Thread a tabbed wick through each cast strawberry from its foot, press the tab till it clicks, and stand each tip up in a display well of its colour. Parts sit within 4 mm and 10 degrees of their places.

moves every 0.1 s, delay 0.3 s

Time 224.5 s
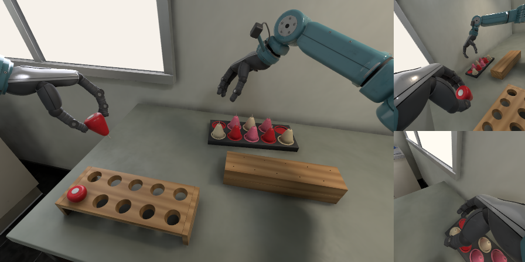C538 R521564376453580462470526592066t516506625i521587626m504587626e588537312 L446554330544590498451522416033t515479624i524431625m506431625e388557257 E484538

R492496488488507513500e511505495 L517480505498497482500
R492495488488507512500 L520478505499497482500
R492496488487506512500 L522476506499497483500
R492497488487506513500 L523476506499497485500
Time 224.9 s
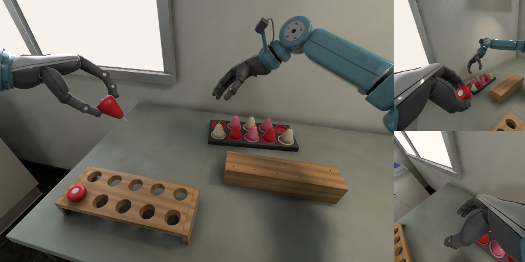C538 R516562370435561455474538589066t516506625i521587626m504587626e592541311 L453545332566575499463532413033t515479624i524431625m506431625e390560258 E484538

R492497488488507513500 L520478505499498488500
R492496487488507512500 L515483503500499491500
R491496487487507512500 L508491502500499495500
R490496487487507513500
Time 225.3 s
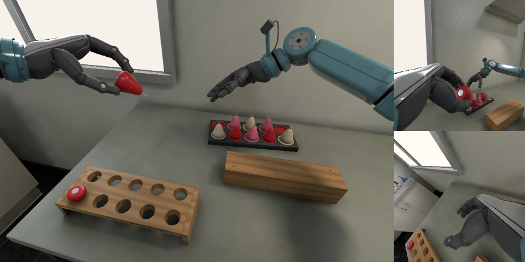C538 R512559365421539452474550583066t516506625i521587626m504587626e596544308 L464534335582557502475538411033t515479624i524431625m506431625e394563261 E484538

R490496486488507513500
R490496486488506512500
R490496486488506512500
R489496485488507512500
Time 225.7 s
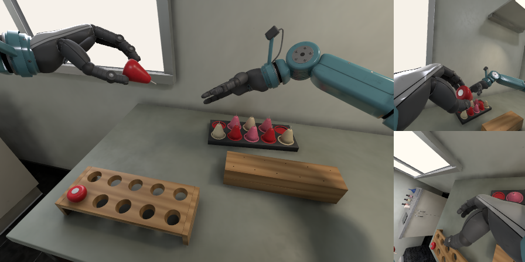C538 R508556359411515456473560575066t516506625i521587626m504587626e601548305 L467531335585552502478540411033t515479624i524431625m506431625e397563263 E484538

R489496484487507512500
R488495483487507513500e509502492
R487494482488507513500
R486493480488506512500
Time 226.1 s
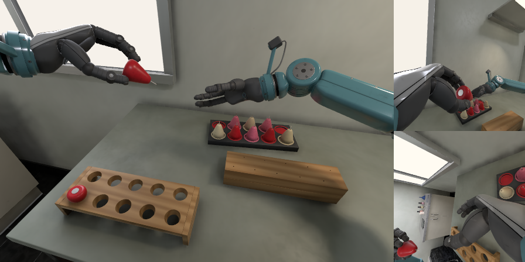C538 R503554353407491465469568566066t516506625i521587626m504587626e606551301 L467531335585552502478540411033t515479624i524431625m506431625e396563263 E484538

R484493479488506512500
R482491479488507512500
R478489480488507512500
R476487482488506512500
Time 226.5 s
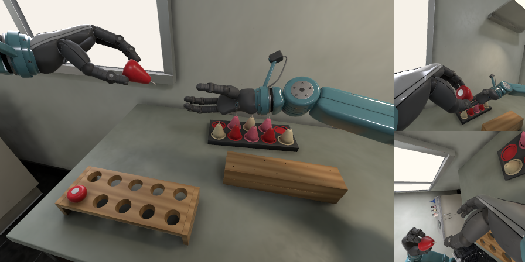C538 R497550345408468478462573556066t516506625i521587626m504587626e609552298 L467531335585552502478540411033t515479624i524431625m506431625e396563263 E484538

R477487487491504509500
R481489493495503505500
R489494497
hold
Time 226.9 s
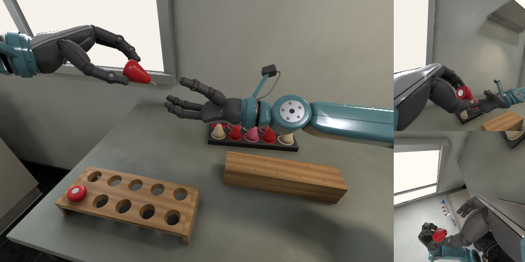C538 R488544337414450494454575547066t516506625i521587626m504587626e608548300 L467531335585552502478540411033t515479624i524431625m506431625e396563263 E484538

hold
hold
R496497500t500501500i500498500m500497500
R492494500t500504500i500496500m500495500
R488492500
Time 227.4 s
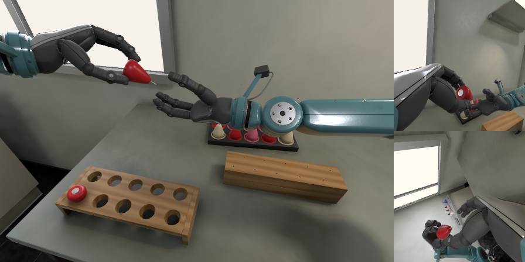C538 R484542336415448498452575545066t516506625i521587626m504587626e604541303 L467531335585552502478540411033t515479624i524431625m506431625e396563263 E484538

R485490499i500496500m500495500
R482489499t499503500i500495500m500495500
R481489499t499503500i500495500m500495500
R483490500t500503500i500495500m500494500
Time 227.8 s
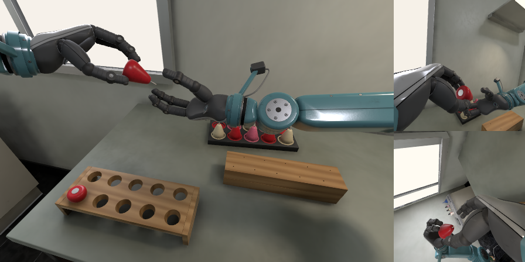C538 R481540336415448497452575545060t516508625i521584626m504583626e601538305 L467531335585552502478540411033t515479624i524431625m506431625e396563263 E484538

R486491500t500504500i500495500m500494500
R489493500t500504500i500494500m500494500
R493495500t500504500i500494500m500494500
R497498500t500505500i500494500m500494500
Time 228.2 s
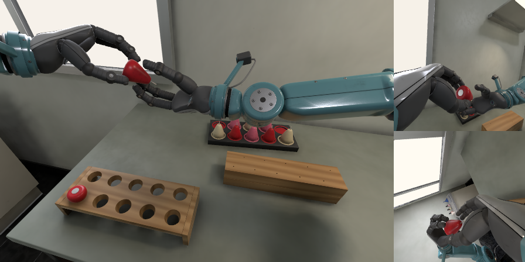C538 R474535336415448497452575546051t515512625i521578626m504577626e594530308 L467531335585552502478540411033t515479624i524431625m506431625e396563263 E484538

Rt500505500i500494500m500494500 Lt502483496m500507498
Rt500505500i500494500m500500499
Rt500506499i500494499m500501499
Rt500505499i500497499m500497499
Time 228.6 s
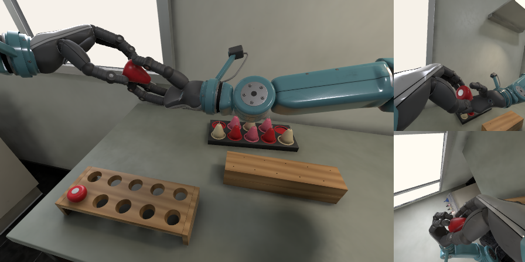C538 R470533336415448498453575545039t515516625i521571626m504570626e591528309 L467531335585552502478540411033t515479624i524431625m506431625e396563263 E484538

Rt500509498i499494498m500494499
Lt501491499i500504499m500504499
Rt500509498i499493498 L499500500t499500500i500501500m500501500
R505503500t501511498i500492498 L494497500t500501500i500499500m500499500
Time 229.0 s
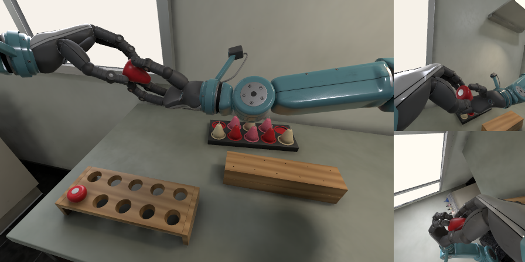C538 R470533336415448498453575545034t515520624i522568626m504569625e591527309 L467531335585552502478540411033t515479624i524431625m506431625e396563263 E484538

R514508501 L486492500t500501500i500498500m500498500
R526513505502498498500 L476493497500500502500t500502500i500497500m500497500
R535516510506496495500 L468502492500500505500t500504500i500493500m500493500
R540517516509495491500 L468514487500500509500t500503500
R540516520512494488500t501512498m500495498 L474526484500500514500
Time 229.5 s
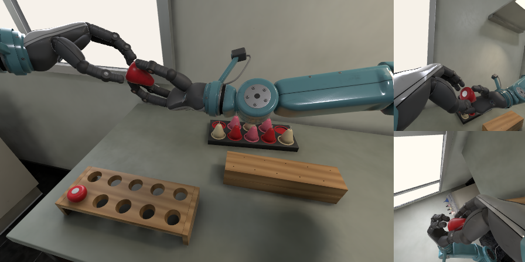C538 R473535336415448498453575546033t515520624i521567625m504568626e594530309 L464529335585552503478540411035t515480624i524430625m507430625e396562262 E484538

R538513521513493487500t501513498i499491498m500494498 L481532484500501517500
R536511519513493488500t501515497 L485530486500501518500
R532509517512493488500t500511498i499493498m500496499 L487526488499500518500
R529509515512493488500 L488524488499500519500
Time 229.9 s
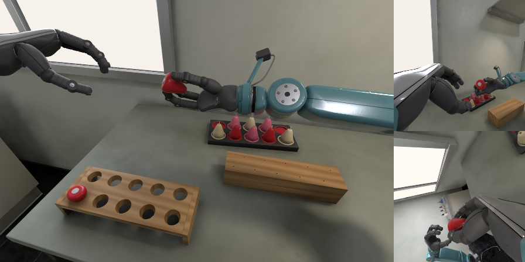C538 R489542342410460485458575552032t515520624i521567625m504568625e606546302 L451535330578563503474536411044t515483624i524424625m507424625e389562256 E484538

R527508515513493488500 L489522489500501519500
R526507514513493488500t501511498 L489522490500501518500e491491491
R524507514512493488500 L490522489500500518500
R522506513512493487500 L489523488500500518500
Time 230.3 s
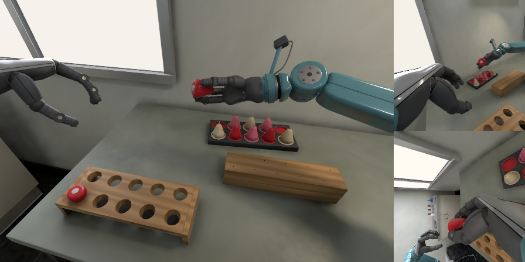C538 R503548349406481470466571562032t515520624i521567625m504568625e609549299 L444548324558582502464527411045t515484624i524423625m507423625e384560250 E484538

R521506512513493487500e496490504 L489524489500500518500
R521506512513493488500 L488528488499500518500
R521505511512493488500 L488532487499500517500
R520506511512493487500 L487536487500500516500
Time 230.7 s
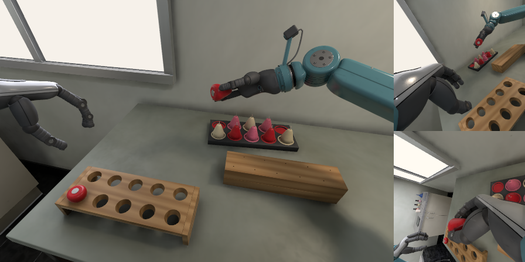C538 R514552355409505459471564571032t515520624i521567625m504568625e609548300 L438558319533594501458516411045t515484624i524423625m507423625e381557246 E484538

R519505511513493487500 L489534490500501513500
R519505510513493488500 L493527494500501509500
R519505510512494488500 L497518497
R519506510512494488500 L500508499500500501500
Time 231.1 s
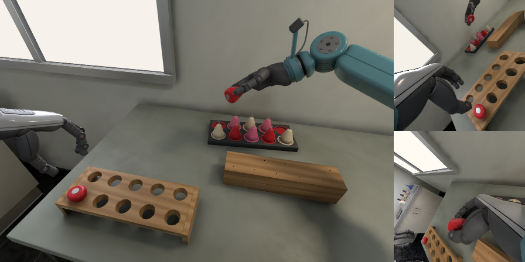C538 R523556360417530453474554580032t515520624i521567625m504568625e606544302 L432572314508600500456504411045t515484624i524423625m507423625e378558241 E484538

R519506510513493487500
R519506511513493487500
R519506511512493488500 L500499500
R520506510512493488500
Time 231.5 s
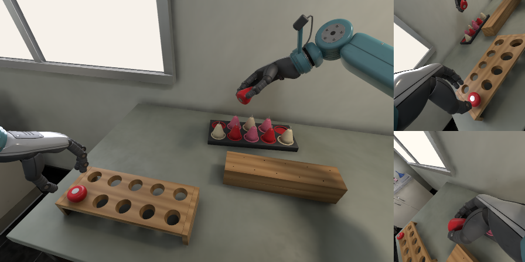C538 R532559365429553453474543587032t515520624i521567625m504568625e605542303 L430581312500600500455500411045t515484624i524423625m507423625e377561238 E484538

R521507510513493487500
R521507510513493487500
R522508511513493488500t500511498m501495498e503495498
R523509512513493488500
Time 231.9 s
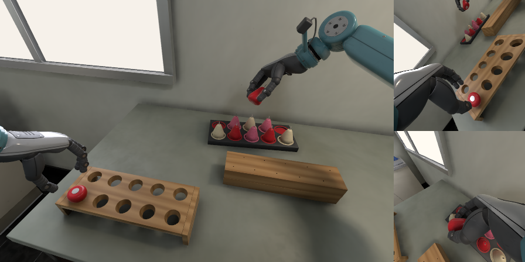C538 R541562369446573458471531591032t515520624i521567625m504568625e603540304 L430581312500600500455500411045t515484624i524423625m507423625e377561239 E484538

R525509513512494488500
R527510513512494487500
R529512513513493487500
R531514515513493488500
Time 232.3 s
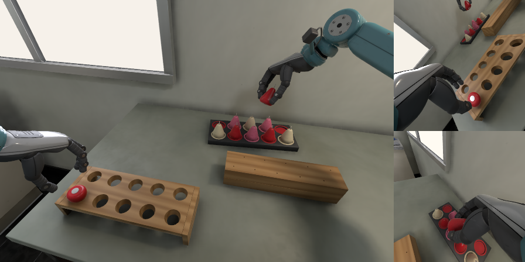C538 R552566375465588470466518592032t515520624i521567625m504568625e604538303 L430580312500600500455500411045t515484624i524423625m507423625e377560239 E484538

R532517515512493488500
R531522515512494488500
R525524512510495490500i500494499
R516523507507496493500
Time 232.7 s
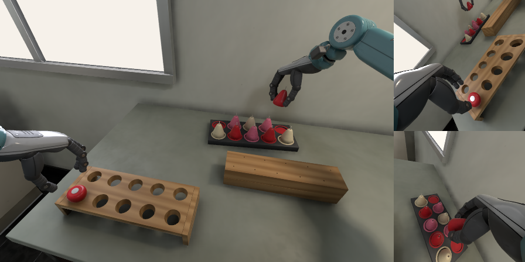C538 R565572382484598485459507591032t515520624i521567625m504568625e606539302 L430580312500600500455500411045t515484624i524423625m507423625e377560239 E484538

R507517503
R501508501501500499500
hold
hold
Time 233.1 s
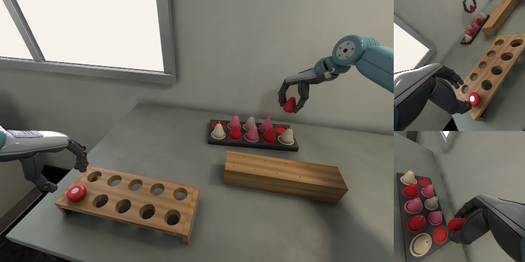C538 R576581387499600499452501588032t515520624i521567625m504568625e609543300 L430580312500600500455500411045t515484624i524423625m507423625e377560239 E484538

hold
R500508500 L500510500
R499518500e501504498 L500520500
R499529500e501506499 L499526500
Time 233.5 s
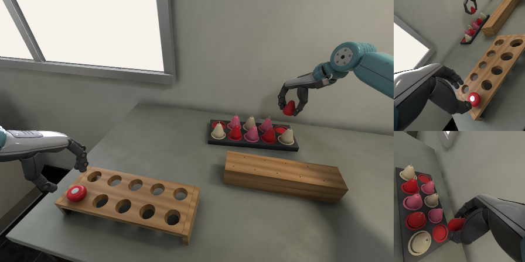C538 R576583388500600500452500588032t515520624i521567625m504568625e609544299 L430580312500600500455500411045t515484624i524423625m507423625e377560239 E484538

R499533500 L499527500
R499531499 L500522500
R499524500 L500514500
R500516500
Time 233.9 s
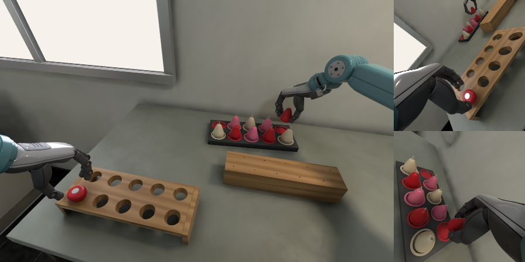C538 R576593388500600500452500588032t515520624i521567625m504568625e609545299 L430589312500600500455500411045t515484624i524423625m507423625e377563237 E484538

R500509500 L500502500
R500504500
R500502500
Rt501511498
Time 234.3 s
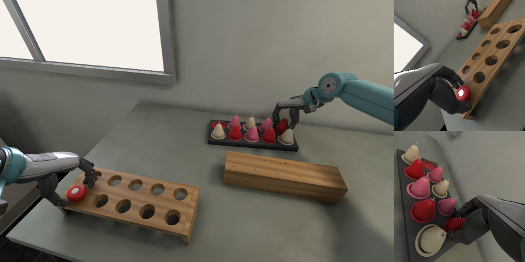C538 R576602388500600500452500588032t515520624i521567625m504568625e609549299 L430594312500600500455500411045t515484624i524423625m507423625e377566235 E484538

Rt501513498i500493498m500495498
Rt501511499i500494499m500496499 Lt500496500i500503500m500503500
R500501500t500504500i500498500m500499500 L500501500t500494500i500505500m500505500
R500500500t500499500i500501500m500501500 L500502500t500494500m500505500
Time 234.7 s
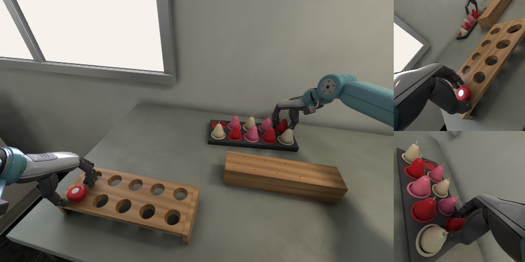C538 R576602388500600500452500588033t515519624i521567625m504567625e609550299 L430594312500600500455500411045t515484624i524423625m507423625e377566235 E484538

Ri500502500m500502500 L500502500t500501500i500505500m500505500
R500500500t500498500i500502500m500502500 Lt500502500i500505500m500505500
R500498500t500498500i500503500m500503500 L500501500t500499500i499500500m500501500
R500494500t500495500i500507500m500507500 Lt501491498i499501499m500501499
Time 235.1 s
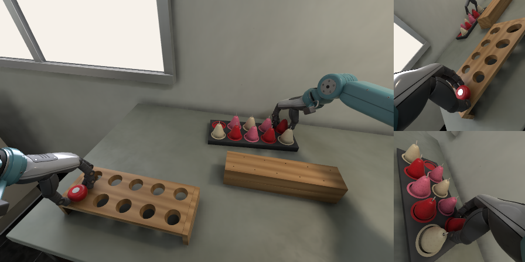C538 R576602388500600500452500588035t515518625i522567626m504568625e609550299 L430595312500600500455500411036t515479624i524428625m507428625e377566235 E484538

R500482500t500490500i500514500m500513500 Lt501484497i499503499m500503498
R500469500t500488500i500516500m500515500 L500500500t501482497i499506499m500506498
R500456500t500493500 L500495500t501485497i499507499
R499450499m500506500 L500488500i499508498m499508498
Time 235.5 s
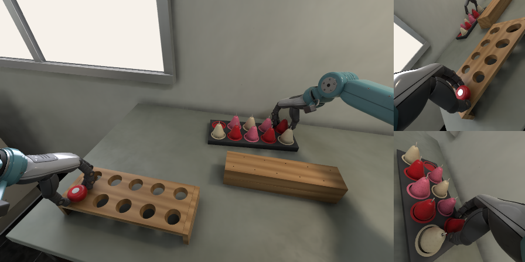C538 R576600387500600500452500588044t515514625i522573626m504574625e609549299 L430595312500600500455500411035t515479624i524429625m507429625e377567235 E484538

R494452497495502505500e494482504 L500477500
R487458493490505510500e490482508 L500467500
R479470489488507512500e491487508 L501457502500500498500t501485497
R474480486488507512500 L503452503499500495500
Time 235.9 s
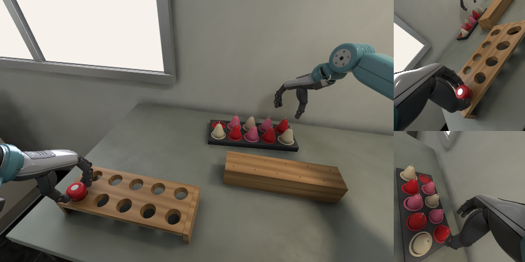C538 R575581387499600499453500588066t515506625i522587626m504587625e609544299 L430591312500600500455500411033t515477624i523429625m506429625e377566235 E484538

R472488484487506512500 L509453506499500490500
R473490485487506512500 L515457510500499485500
R475493486487507512500 L518465513500499482500
R476494487488507513500 L520473514500500482500
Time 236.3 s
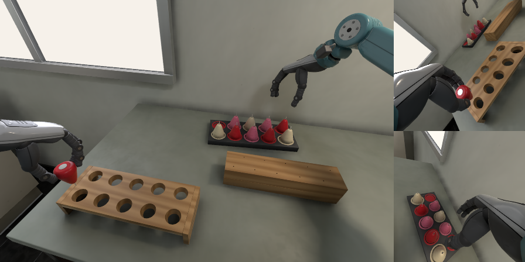C538 R565569381481597482461509592066t515506625i522587626m504587625e606539302 L431573313506600500455502411033t515478624i523429625m506429625e378559240 E484538

R478494488488507513500 L519478514501500482500
R480494488487507512500 L518480513501500482500
R480495488487506512500 L517482511500499482500
R481496489488507512500 L517482511500499482500t500485497i500507499e506506506
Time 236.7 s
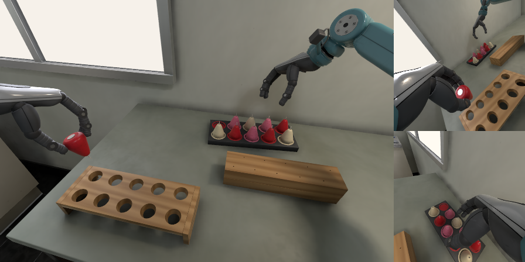C538 R554566375461586468467520592066t515506625i522587626m504587625e605539303 L440558318531595500457514411033t515478624i523429625m506429625e381557247 E484538

R482495490488507513500 L517482512500500482500
R482495489487507513500 L518482512501500482500
R483496489487507512500e505503496 L519481513501499482500
R483497489488507512500e507503494 L521478514500499482500
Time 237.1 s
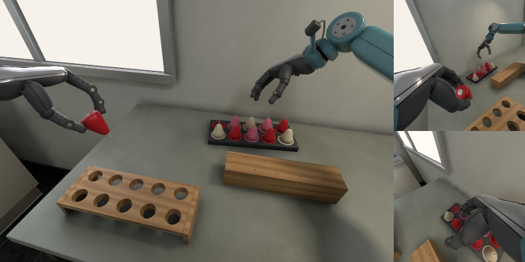C538 R545563369443571458473532591066t515506625i522587626m504587625e605540303 L448549324555583501463525411033t515478624i524429625m506429625e384559251 E484538

R483497490488507513500 L524476516500500483500
R483497490487506513500 L526475516500500484500
R483496489487506512500 L522479513500500488500
R482496488488507512500 L515485509501500492500
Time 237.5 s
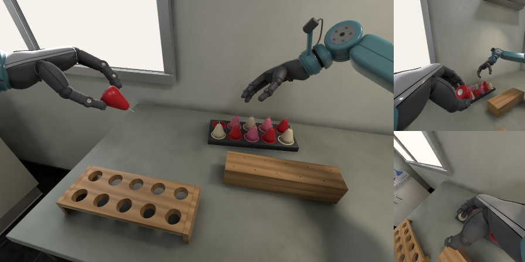C538 R536560364427550453475544586066t515506625i522587626m504587625e607542301 L458539330575566502472535411033t515478624i524430625m506429625e389563256 E484538

R482496488488507513500 L507492505
R482497489488507513500
R481497489488507512500
R480496487487507512500
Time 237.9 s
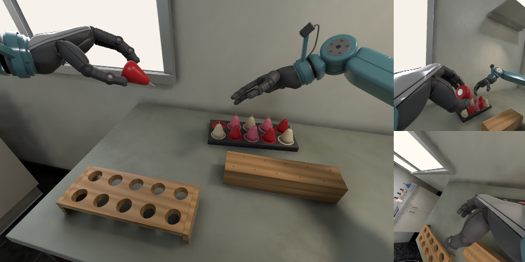C538 R528557359416526453474555579066t515506625i522587626m504587625e609545299 L466531335585553502477539411033t515478624i524430625m506429625e396563263 E484538

R480496486487507512500
R479496486488507513500
R478495486488507513500
R476495485488506512500
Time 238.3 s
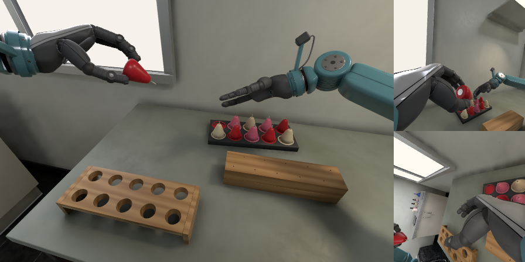C538 R520555354408502460471565570066t515506625i522587626m504587625e612548296 L467531335585553502478540411033t515478624i524430625m506429625e397563263 E484538

R474494484487506512500e501501499
R472494483487507512500
R470493482488507512500
R467492480488507512500
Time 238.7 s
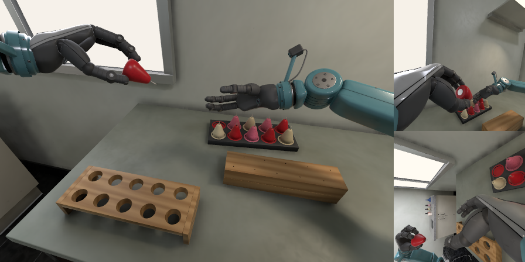C538 R510552348407478471465571561066t515506625i522587626m504587625e614551294 L466531335585553502478540411033t515478624i524430625m506429625e397563263 E484538

R465489481488507512500
R464486484489506512500
R470487489492504508500
R478490495496503504500
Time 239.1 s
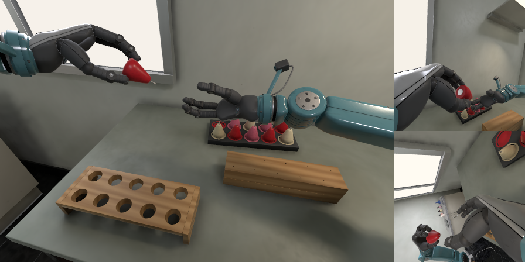C538 R496547340410458488457575551066t515506625i522587626m504587625e612551296 L466531335585553502478540411033t515478624i524430625m506429625e397563263 E484538

R489494498
R496498500499500500500
hold
R500500500500500500500
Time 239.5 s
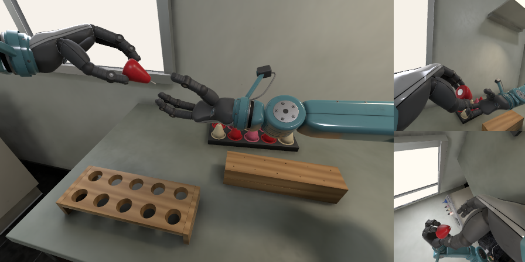C538 R485542336415448497452575546066t515506625i522587626m504587625e605543302 L466531335585553502478540411033t515478624i524430625m506429625e397563263 E484538

hold
hold
R497498501t500502500i499498500m500497500
R492495501t500504500i499496500m500495500
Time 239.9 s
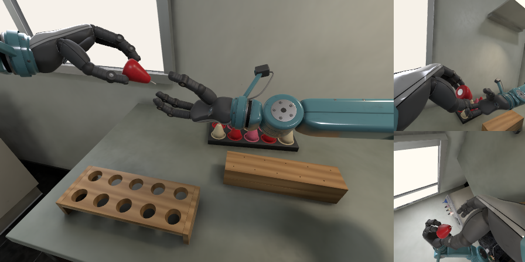C538 R484542336415448498452575545066t515506625i522587626m504587625e604542303 L466531335585553502478540411033t515478624i524430625m506429625e397563263 E484538

R487492500i500496500m500495500 L500500500
R484490500t500504500i500496500m500495500
R482488500t500504500i500495500m500495500
R481488500t500504500i500495500m500495500e483478508
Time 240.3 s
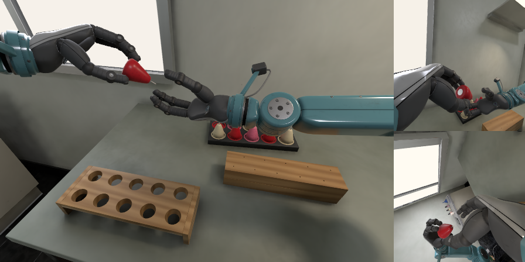C538 R482540336415448497452575545061t515508625i521584626m504584625e603541304 L466531335585553502478540411033t515478624i524430625m506429625e397563263 E484538

R483490500t500504500i500495500m500495500e482480507
R486491499t500504500i500495500m500495500e486485505
R490494500t500504500i500495500m500495500e490488503
R493495500t500504500i500494500m500495500e492491502
